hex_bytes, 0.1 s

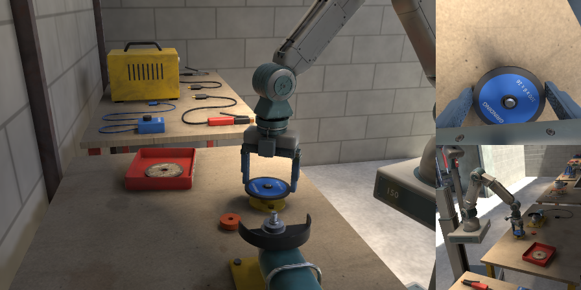R 112 378 744, 0 100 0, 93 0 -38, 97. Camera 424, 0 36 93, 100 1 0

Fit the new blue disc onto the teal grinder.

8008007B3800800800348
